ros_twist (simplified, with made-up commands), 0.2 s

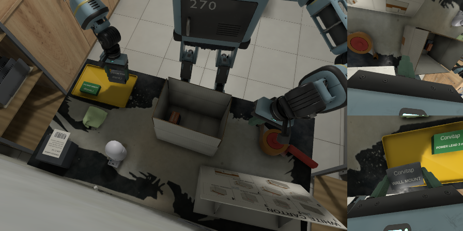R 231 -411 834, 25 -1 -97, -3 -100 0, 82. L 457 172 1039, -5 -31 -95, -15 -94 32, 0. Base. Camera 768 -28 1727, -39 -9 -92, -17 98 -2

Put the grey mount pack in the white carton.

right_twist: {linear: {x: 0.142, y: 0.140, z: 0.196}, angular: {x: 0.00, y: -0.02, z: 0.97}}
right_gripper: {position: 0.072}
left_twist: {linear: {x: 0.000, y: 0.000, z: 0.000}, angular: {x: 0.00, y: 0.00, z: 0.00}}
left_gripper: {position: 0.000}
cmd_vel: {linear: {x: 0.000, y: 0.000}, angular: {z: 0.00}}
